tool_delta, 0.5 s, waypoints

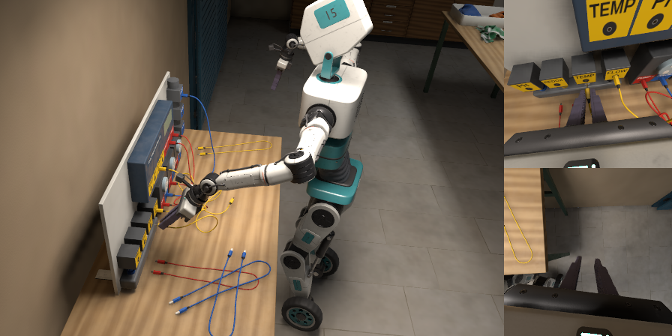R 179 1083 2198, -24 97 6, 26 0 97, 32. L -246 1141 1195, -65 76 5, 7 0 100, 12. Base. Camera 1274, 3 59 80, 100 -6 0

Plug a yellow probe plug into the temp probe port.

L508499508500500500488 B500500500
